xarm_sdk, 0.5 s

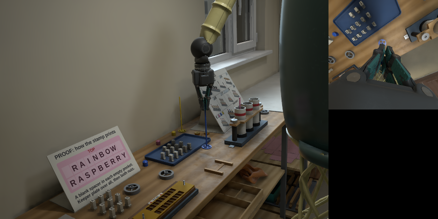R 628 -82 221, 0 0 -100, -56 -83 0, 5. Camera -252 756 558, 78 -56 -27, -60 -79 -8
arm.set_servo_cartesian([628.3, -82.4, 221.1, -179.8, 0.0, -34.1])
arm.set_gripper_position(35)

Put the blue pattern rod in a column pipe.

arm.set_servo_cartesian([667.5, -169.6, 295.0, -180.2, 0.0, -35.0])
arm.set_gripper_position(0)
